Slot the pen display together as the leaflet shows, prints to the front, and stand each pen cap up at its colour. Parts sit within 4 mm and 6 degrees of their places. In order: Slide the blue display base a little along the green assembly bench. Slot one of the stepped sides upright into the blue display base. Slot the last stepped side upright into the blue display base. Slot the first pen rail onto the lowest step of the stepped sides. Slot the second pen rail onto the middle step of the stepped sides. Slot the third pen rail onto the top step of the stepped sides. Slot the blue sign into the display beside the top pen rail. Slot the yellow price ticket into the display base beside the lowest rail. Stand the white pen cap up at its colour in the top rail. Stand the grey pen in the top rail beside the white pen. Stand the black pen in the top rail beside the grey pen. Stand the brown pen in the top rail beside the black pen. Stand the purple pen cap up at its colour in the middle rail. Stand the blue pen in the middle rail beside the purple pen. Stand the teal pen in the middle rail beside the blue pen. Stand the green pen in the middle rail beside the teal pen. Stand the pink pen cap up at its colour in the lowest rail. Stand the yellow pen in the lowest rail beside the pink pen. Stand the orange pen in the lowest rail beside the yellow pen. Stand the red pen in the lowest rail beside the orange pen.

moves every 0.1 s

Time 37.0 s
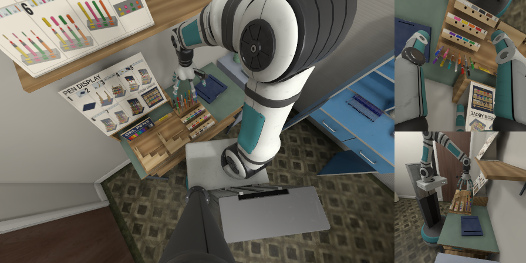C568 R486641375500600500401500489158t500410647i585472647m553573647r447573647l415472647e528526298

R501499499
Ri502499499l498499499
Ri510497495l490497495
Ri519494489l481494489
Ri518494489l482494489
Ri516495489l484495489
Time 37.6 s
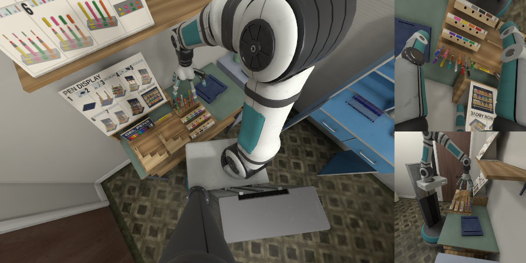C568 R486641375500600500401500489158t500410647i600467639m553573647r447573647l400467639e528526298

Ri512496490l488496490
hold
Ri505499496l495499496
Ri502500499l498500499
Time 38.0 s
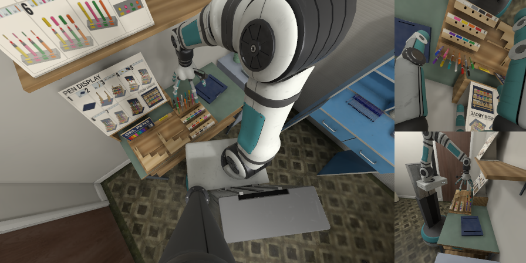C568 R486641375500600500401500489158t500410647i612464629m553573647r447573647l388464629e528526298

R505498499500501500500i501500500l499500500
R510498499500502500500
R516505506500505500500
R522518518500508499500
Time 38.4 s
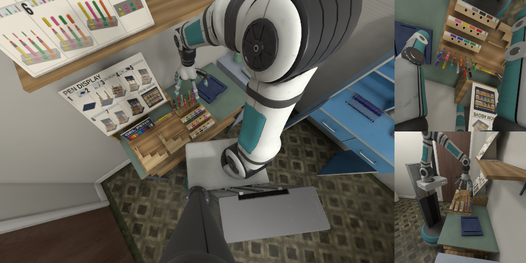C568 R489641376500600500400500492158t500410647i613464629m553573647r447573647l387464629e529526299

R526529531500512498500
R527535540500515498500
R526537543501518498500
R525538544501519498500
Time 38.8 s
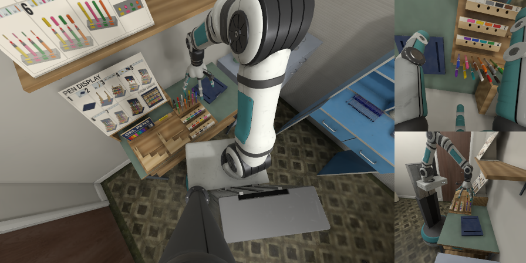C568 R500656392503600499401503514158t500410647i613464629m553573647r447573647l387464629e527533315

R524538545500520498500
R523538546500521497500
R522538546500521497500
R521539545500520498500
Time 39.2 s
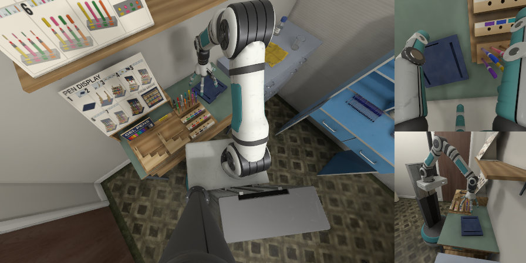C568 R510673412506600496410507544158t500410647i613464629m553573647r447573647l387464629e526549335

R519540545500519498500
R517540545500517498500
R512539541501514498500
R506536536501510499500
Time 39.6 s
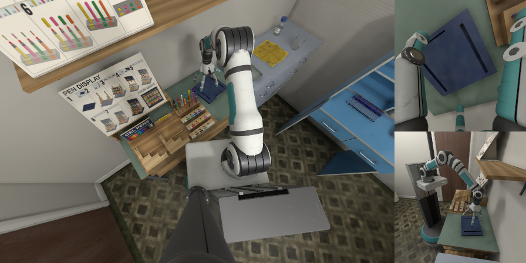C568 R517691431508599492425511565158t500410647i613464629m553573647r447573647l387464629e528572351

R501529525501506500500
R499521513
R498511504
R499504500501500500500
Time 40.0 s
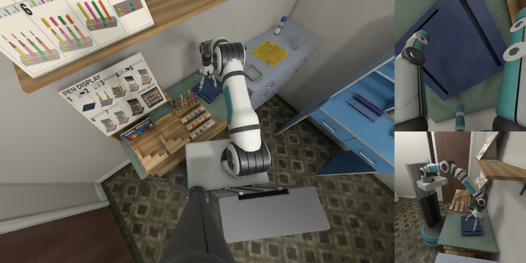C568 R517701438507599492428511569158t500410647i613464629m553573647r447573647l387464629e527585356

hold
hold
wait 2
R501498499
R501497499
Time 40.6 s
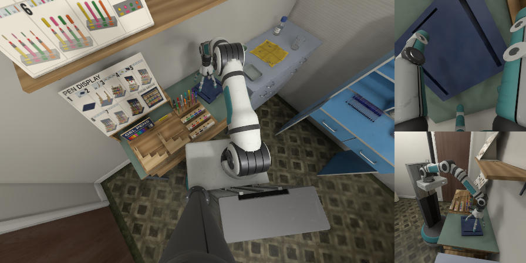C568 R516701438507599493428510569158t500410647i613464629m553573647r447573647l387464629e527585357

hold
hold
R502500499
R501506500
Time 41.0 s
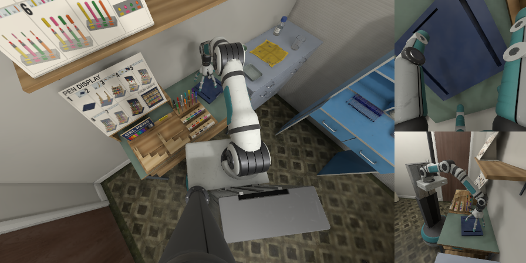C568 R517701438507599493428510569158t500410647i613464629m553573647r447573647l387464629e527585357

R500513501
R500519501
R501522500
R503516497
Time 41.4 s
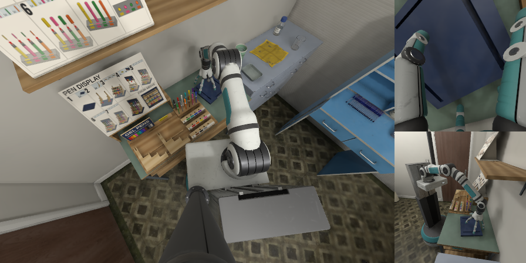C568 R516710439507599492428511569158t500410647i613464629m553573647r447573647l387464629e527592358

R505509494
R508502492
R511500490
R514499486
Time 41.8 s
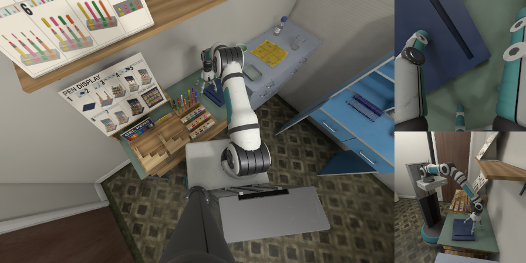C568 R520712435507599493428510569158t500410647i613464629m553573647r447573647l387464629e528590358

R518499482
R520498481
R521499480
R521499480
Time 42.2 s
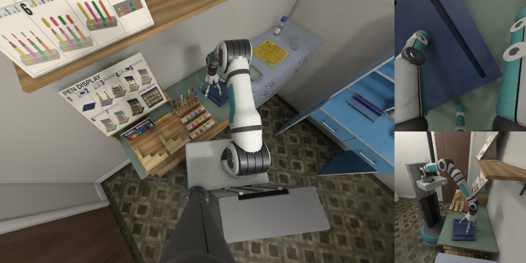C568 R528712427507599493428510569158t500410647i613464629m553573647r447573647l387464629e532582356

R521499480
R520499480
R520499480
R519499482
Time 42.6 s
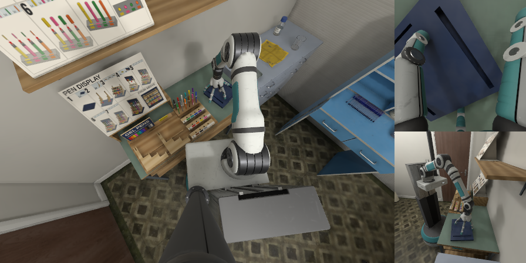C568 R537712419507599493428510569158t500410647i613464629m553575646r447576646l387464629e536575354

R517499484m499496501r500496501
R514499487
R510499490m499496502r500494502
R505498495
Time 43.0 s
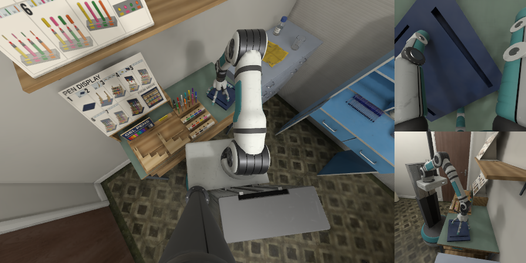C568 R541711415507599493428510569158t500410647i613464629m553573647r447575646l387464629e539572353

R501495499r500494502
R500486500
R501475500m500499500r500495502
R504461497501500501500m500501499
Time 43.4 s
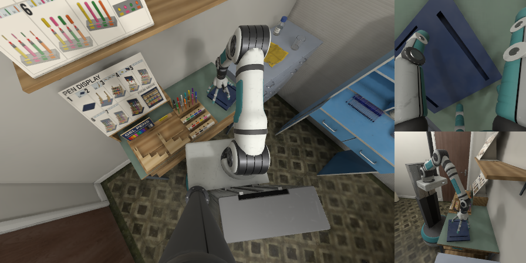C568 R541704415507599493428510569158t500410647i613464629m552571648r447570647l387464629e539568351

R507449494501500502500r500501500
R511441489502500503500r500503499
R514438486503500503500
R515443485503500503500r500502499
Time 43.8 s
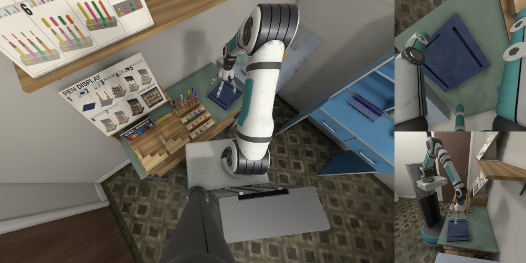C568 R546679410503600497428504569158t500410647i613464629m552572647r447572647l387464629e542550338

R514451487503500503500
R510464491502500503500
R506476494
R503489497
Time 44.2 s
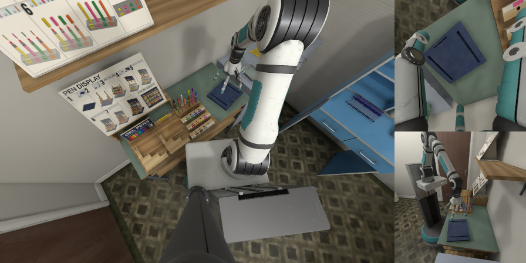C568 R549665407500600500428500569158t500410647i613464629m552572647r447573647l387464629e545540327

hold
R501499499
hold
R501499499
R501505499e500506501
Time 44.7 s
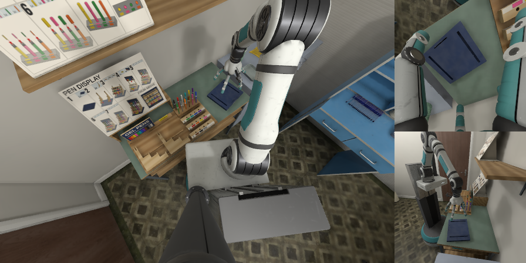C568 R549665407500600500428500569158t500410647i613464629m552572647r447573647l387464629e545539327

R500512499e500513501
R500517499e500519500
R500516499e500518500
R501509499e500511500
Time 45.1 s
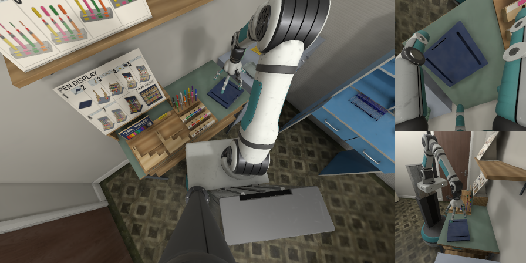C568 R549665407500600500428500569158t500410647i613464629m552572647r447573647l387464629e545540327

hold
hold
hold
hold
hold
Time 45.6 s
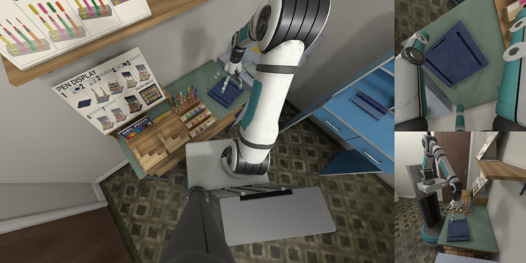C568 R549665407500600500428500569158t500410647i613464629m552572647r447573647l387464629e545539327

B501496500
B504486500
B508471500
B512458500
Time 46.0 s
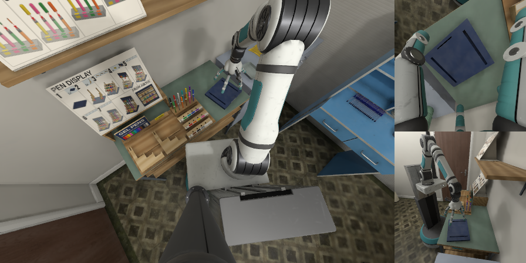C568 R551664408500600500428500569158t500410647i613464629m552572647r447573647l387464629e545539327

B515449500
B516446499
B515448499
B513455500
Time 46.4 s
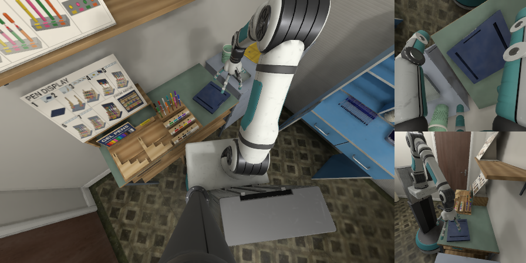C568 R549665407500600500428500569158t500410647i613464629m552572647r447573647l387464629e542540326

B509466500
B505481500
hold
hold
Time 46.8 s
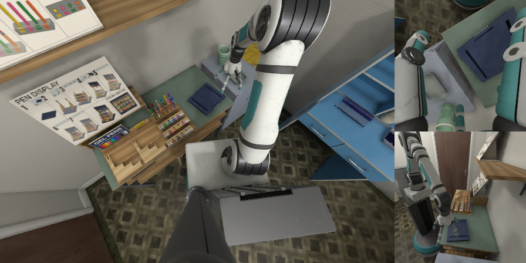C568 R549665407500600500428500569158t500410647i613464629m552572647r447573647l387464629e544539326

hold
hold
hold
hold
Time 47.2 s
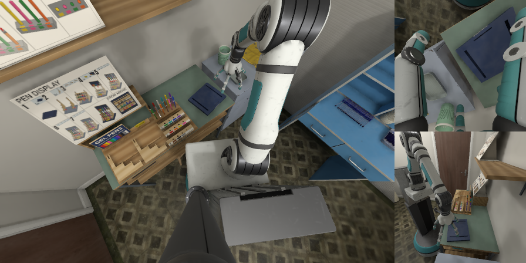C568 R549665407500600500428500569158t500410647i613464629m552572647r447573647l387464629e545540327

hold
hold
R495496495t500503500m498497500r502497500
R489494490500499500500t500507500m496494500r504495500
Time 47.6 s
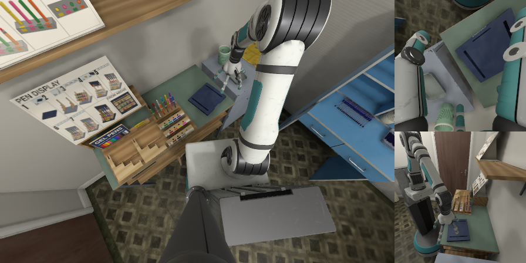C568 R548664406500600500428500569158t500412647i613464629m551571647r448571647l387464629e544539326

R476496482500497500500t500510500m494492500r506492500
R464501474500495500500t500511500m494492500r506492500
R455504467500494500500t500509500m494492500r507491500
R450505463500493500500t500507500m494491500r506491500
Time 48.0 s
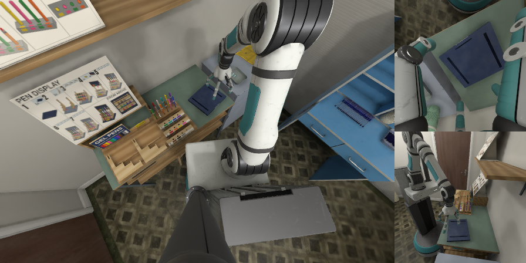C568 R531665394501600500423501563135t500425647i613464629m544561647r456561647l387464629e539535320

R448505461500492501500t500505500m493491500r507491500
R448505461500491501500t500505500m493491500r507491500
R448506462500491501500t500506500m493491500r507491500
R448506462499491501500t500507500m493491500r507491500
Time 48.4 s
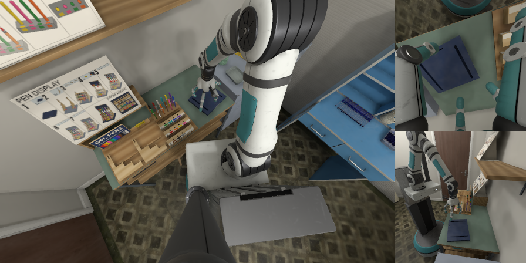C568 R508668378500600500415500553112t500431647i613464629m536550647r464550647l387464629e531531312

R448506462499491501500t500508500m493490500r507491500
R448506462500490501500t500509500m493490500r507490500
R448506462500489501500t500509500m493490500r507490500
R449506461499489501500t500509500m493490500r507490500
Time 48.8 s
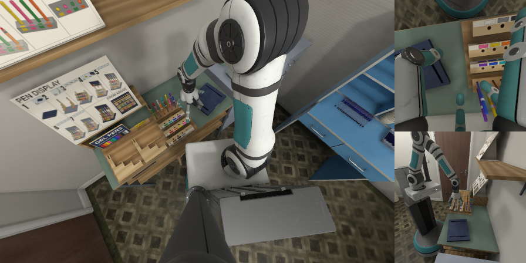C568 R485671361501600500408501539087t500442647i613464629m528539647r472539647l387464629e522530307

R448506462499489501500t500508500m493490500r507490500
R448506462500489501500t500509500m493490500r507490500
R448506462500489501500t500510500m497495500r503495500
R448506462499489501500t500511500m497496500r503496500
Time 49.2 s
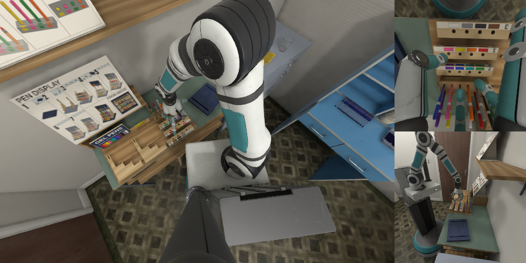C568 R463674345501600500403501523064t500453647i613464629m521529647r478530647l387464629e512532302

R447505463499489501500t500511500
R447506463499489501500t500508500m499499500r501499500
R447506462499489501500t500506498i499500501m496495498r504494498l501500501
R447506462500489501500t500502500i500499500m500500499r501499500l500499500
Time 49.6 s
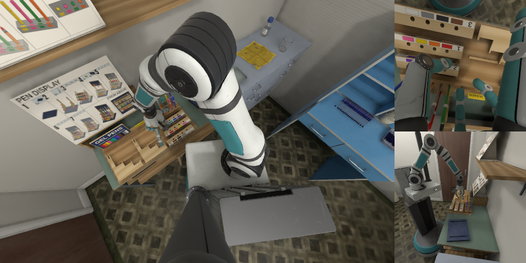C568 R439677329501600500400501507052t500463646i613464630m519526646r481527646l387464630e500536298

R448506462500489501500t500502500m500499500r501499500
R448506462499489501500t500507499i499500501m498497499r502497499l501500501
R447506462499490501500t500502500i501500499m501501501r499501500l499500499
R447507463499490501500i501500499l499500499
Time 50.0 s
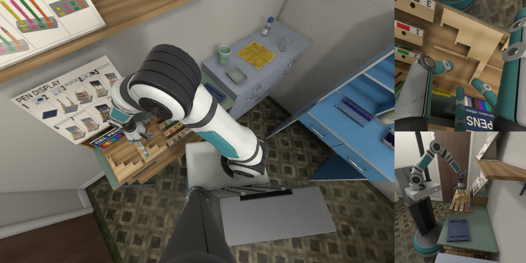C568 R416680312501600500400501491048t500467646i612463630m519526646r481526646l388463630e487543292

R448507463500490501500
R448508462500491501500
R448508462499491501500
R449509463499491501500
